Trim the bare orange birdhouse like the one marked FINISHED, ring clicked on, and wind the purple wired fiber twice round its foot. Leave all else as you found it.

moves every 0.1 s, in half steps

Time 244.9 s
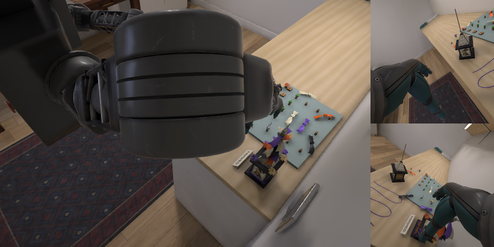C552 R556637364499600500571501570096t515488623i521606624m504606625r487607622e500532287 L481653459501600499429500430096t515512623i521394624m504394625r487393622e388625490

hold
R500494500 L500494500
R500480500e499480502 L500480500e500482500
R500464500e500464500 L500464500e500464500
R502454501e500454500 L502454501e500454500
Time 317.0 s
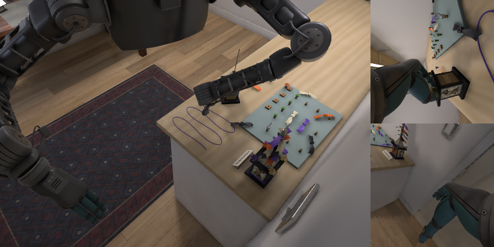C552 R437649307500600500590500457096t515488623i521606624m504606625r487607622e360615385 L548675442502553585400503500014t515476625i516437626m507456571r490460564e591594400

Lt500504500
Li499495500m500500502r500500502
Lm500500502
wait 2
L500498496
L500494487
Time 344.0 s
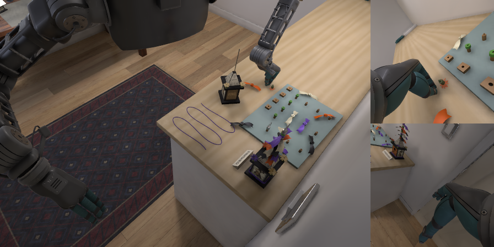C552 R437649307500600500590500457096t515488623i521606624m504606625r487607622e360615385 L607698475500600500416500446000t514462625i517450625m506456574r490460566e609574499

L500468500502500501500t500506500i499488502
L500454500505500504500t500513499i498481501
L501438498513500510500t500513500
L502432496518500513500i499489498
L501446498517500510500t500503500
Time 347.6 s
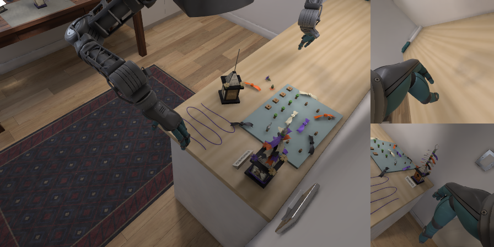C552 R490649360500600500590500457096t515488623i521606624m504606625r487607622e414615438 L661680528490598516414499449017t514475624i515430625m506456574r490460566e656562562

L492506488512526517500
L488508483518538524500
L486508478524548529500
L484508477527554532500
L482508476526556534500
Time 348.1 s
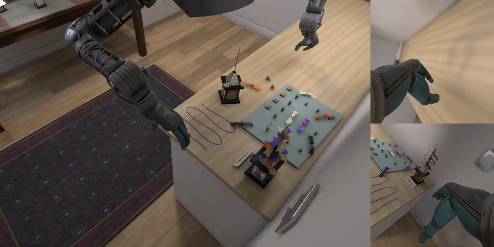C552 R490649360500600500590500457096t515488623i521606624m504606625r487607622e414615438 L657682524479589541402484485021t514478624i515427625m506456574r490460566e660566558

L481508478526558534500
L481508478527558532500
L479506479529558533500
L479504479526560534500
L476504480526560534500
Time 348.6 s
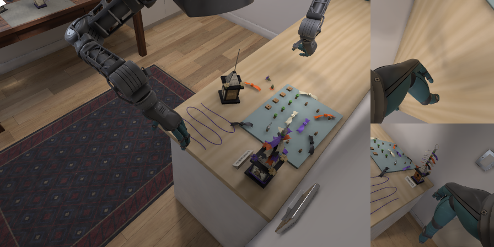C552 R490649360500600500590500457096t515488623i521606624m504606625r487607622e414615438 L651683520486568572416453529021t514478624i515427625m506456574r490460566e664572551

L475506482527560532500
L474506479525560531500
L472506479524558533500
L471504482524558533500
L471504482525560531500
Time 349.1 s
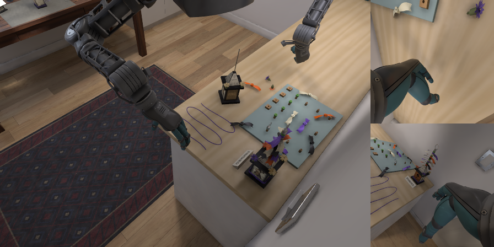C552 R490649360500600500590500457096t515488623i521606624m504606625r487607622e414615438 L645683516514549586458424550021t514478624i515427625m506456574r490460566e667580543

L471506482525560531500
L471506482524560533500
L470504484524560533500
L472502485525560531500e506528463
L472502485525560531500e505526460
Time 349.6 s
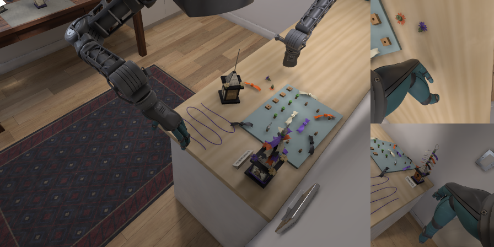C552 R490649360500600500590500457096t515488623i521606624m504606625r487607622e414615438 L639684511548539578509409540021t514478624i515427625m506456574r490460566e669589534

L474502486525560531500
L473502488527560532500
L473502488526560534500
L474500486524560533500
L475500488525560531500
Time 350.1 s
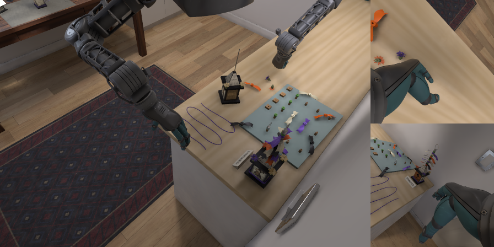C552 R490649360500600500590500457096t515488623i521606624m504606625r487607622e414614438 L632685506574542552549413501021t514478624i515427625m506456574r490460566e669596525

L475500488525560531500
L475500488525560531500e499518464
L476500489525560531500e500514462
L477500487526560529500
L479500488526560529500
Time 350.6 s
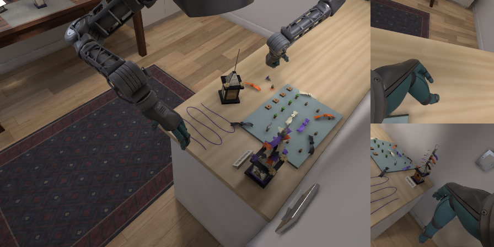C552 R490649360500600500590500457096t515488623i521606624m504606625r487607622e414615438 L626685502580557519558434451021t514478624i515427625m506456574r490460566e668601516

L479500488526560529500
L479498488526560529500
L478498486526560529500
L478500486526560529500
L479502484526560529500
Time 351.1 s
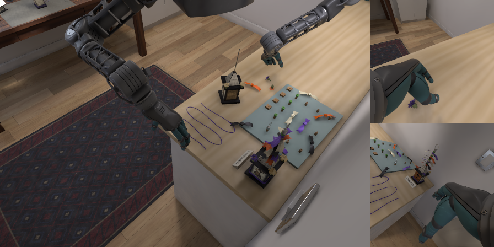C552 R490649360500600500590500457096t515488623i521606624m504606625r487607622e414615438 L620686497565576493532464413021t514478624i515427625m506456574r490460566e667604508

L480502482526560529500
L478502481526560529500
L479502479526560529500
L480502480526560529500
L480500480527560528500e494494455
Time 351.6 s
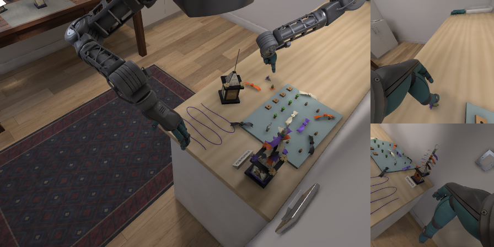C552 R490649360500600500590500457096t515488623i521606624m504606625r487607622e414615438 L613687492534593485485489402021t514478624i515427625m506456574r490460566e666604498

L480500482527560528500
L481504483525558527500
L485506489521548521500
L489508491517536516500
L493508492511522509500
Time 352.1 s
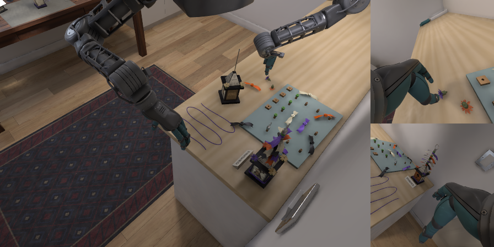C552 R490649360500600500590500457096t515488623i521606624m504606625r487607622e414615438 L607689489509599494445500416021t514478624i515427625m506456574r490460566e663603488

L497508497505510504500
L497504501501504503500
L499502502
hold
hold
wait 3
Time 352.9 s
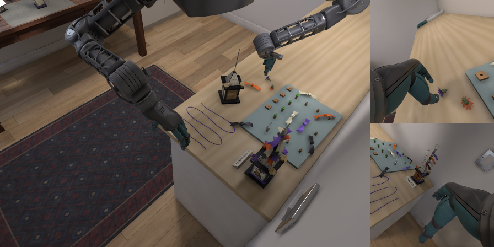C552 R490649360500600500590500457096t515488623i521606624m504606625r487607622e414615438 L607690489507600494443500418021t514478624i515427625m506456574r490460566e663604487

L502506496502496501500
L506514492501492503500
L512524488503486503500
L515532487504480506500
L512534488504484506500
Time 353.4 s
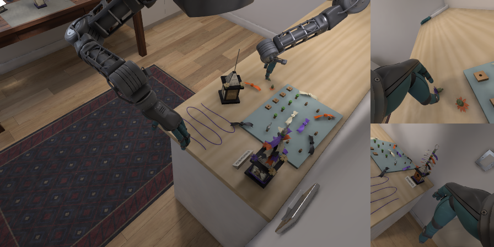C552 R490649360500600500590500457096t515488623i521606624m504606625r487607622e414615438 L609694486505600497451500413021t514478624i515427625m506456574r490460566e664603489

L508528493503490503500
L503520497
L501512498500498500500
hold
L500502500
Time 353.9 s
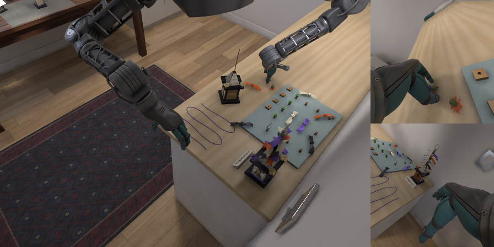C552 R490649360500600500590500457096t515488623i521606624m504606625r487607622e414615438 L610699485504600499455500411021t514478624i515427625m506456574r490460566e663605490

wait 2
Lt501494500i500503500
hold
Li500503500
Lt500495500i500504500
Lt500496500
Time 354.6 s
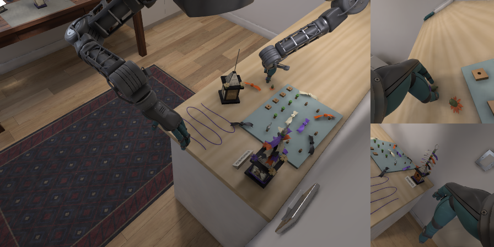C552 R490649360500600500590500457096t515488623i521606624m504606625r487607622e414615438 L610699485504600498455500411013t515472624i515431625m506456574r490460566e663605490

Lt500496500i500504500
Lt500496500i500504500
Lt500496500i500504500
Lt500496500i500504500
Lt500495500i500504500
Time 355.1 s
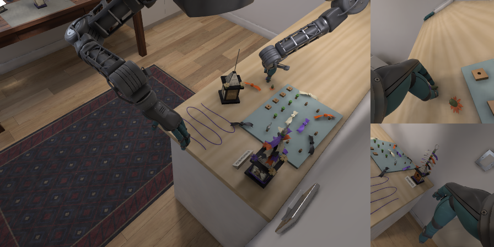C552 R490649360500600500590500457096t515488623i521606624m504606625r487607622e414615438 L610699485504600498455500411005t515467625i515436626m506456574r490460566e663605490

Lt499495500i500504500
Lt499495500i500504500
Lt500494499i501504500
Lt500497500i500501500
Lt500496499i500503499m500500499r500500499
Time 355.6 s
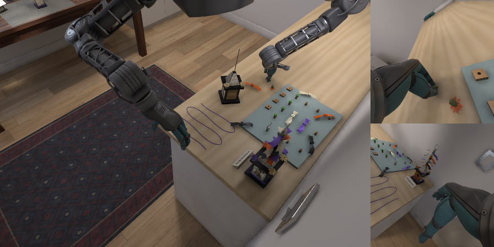C552 R490649360500600500590500457096t515488623i521606624m504606625r487607622e414615438 L610699485504600498455500411001t515463625i516439626m506456574r490460566e663605490

Lm500500498r500500498
hold
Li500504499m500500498r500500498
hold
L500500500
L500496500
L500492500
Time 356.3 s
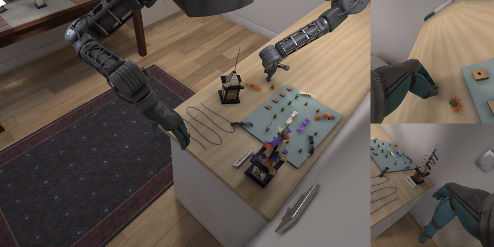C552 R490649360500600500590500457096t515488623i521606624m504606625r487607622e414615438 L610699485504600499455500411000t515463625i515440626m506456571r490460563e663604490

L496480500496498498500
L488472497493496497500
L472468494482490492500
L454470490468482488500
L431478488456472486500
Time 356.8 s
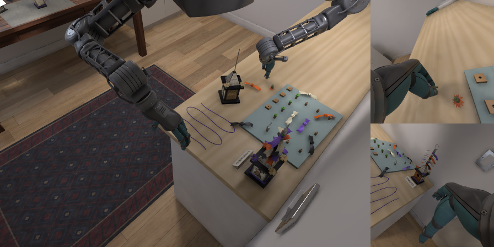C552 R491649360500600500590500457096t515488623i521606624m504606625r487607622e414615438 L605692484510598486462490408000t515463625i515440626m506456571r490460563e663605489

L414486485448466485500
L405490481443460490500
L405490481443456496500
L415492483445452506500
L425496486447452511500
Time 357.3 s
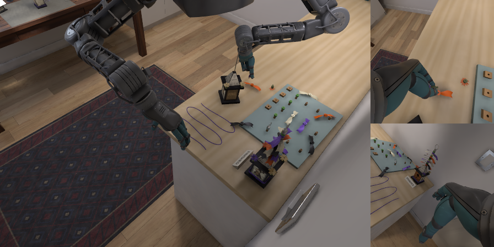C552 R490649360500600500590500457096t515488623i521606624m504606625r487607622e414615438 L582688478530581449495448415000t515463625i515440626m506456571r490460563e649622483

L439504490448452518500
L451510493450452523500
L464512501452454529500
L473512505452456533500
L476508509455456537500
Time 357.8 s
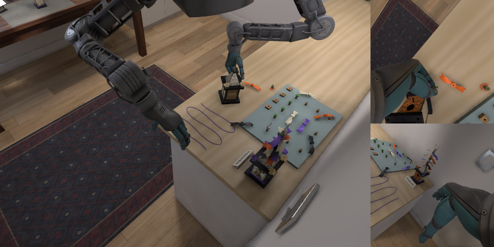C552 R490649360500600500590500457096t515488623i521606624m504606625r487607622e414615438 L570689476542561433541421454000t515463625i515440626m506456571r490460563e645631491

L475500511457456537500
L467486509458454538500
L458472505460452539500
L446460502463452538500
L438450496465450539500e444546551
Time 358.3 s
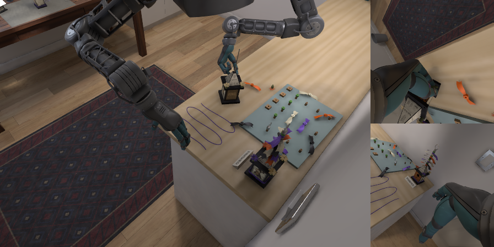C552 R491649360500600500590500457096t515488623i521606624m504606625r487607622e414615438 L561684477553552433575434508000t515463625i515440626m506456571r490460563e640637505

L435446488465448539500e431548554
L440446482467446538500e423544559
L449454472468446536500e424536547
L457462465470446537500t501497499m500500499e426528541
L469474457470448537500e435520536
